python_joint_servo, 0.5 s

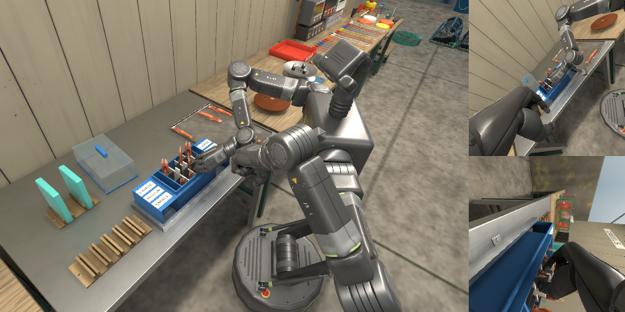R joints 98 13 -110 120 23 -78 42, 453 39 985, 71 -31 -63, 41 91 2, 12, tips 15 25 125, 16 59 126, 6 44 68, -10 42 60, -21 40 54. L joints -4 96 57 120 129 -91 -2, 261 302 1236, 0 0 -100, -65 76 0, 9, tips 15 -30 124, 16 -65 126, 6 -43 74, -10 -40 66, -21 -40 59. Torso joints 309. Base. Camera 300 783 1753, 2 -73 -68, -99 -9 7
right.servo_j([1.709, 0.236, -1.919, 2.099, 0.397, -1.356, 0.734])
right.gripper.move(0.012)
right.move_thumb(0.015, 0.025, 0.125)
right.move_index(0.016, 0.059, 0.126)
right.move_middle(0.006, 0.044, 0.068)
right.move_ring(-0.010, 0.042, 0.060)
right.move_little(-0.021, 0.040, 0.054)
left.servo_j([-0.076, 1.672, 0.987, 2.100, 2.249, -1.586, -0.042])
left.gripper.move(0.009)
left.move_thumb(0.015, -0.030, 0.124)
left.move_index(0.016, -0.065, 0.126)
left.move_middle(0.006, -0.043, 0.074)
left.move_ring(-0.010, -0.040, 0.066)
left.move_little(-0.021, -0.040, 0.059)
torso.move(0.309)
base.move(0.000, 0.000, 0.000)

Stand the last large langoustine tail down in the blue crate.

right.servo_j([1.707, 0.224, -1.914, 2.086, 0.403, -1.355, 0.730])
right.move_index(0.016, 0.060, 0.126)
left.move_ring(-0.010, -0.041, 0.066)
left.move_little(-0.021, -0.039, 0.058)
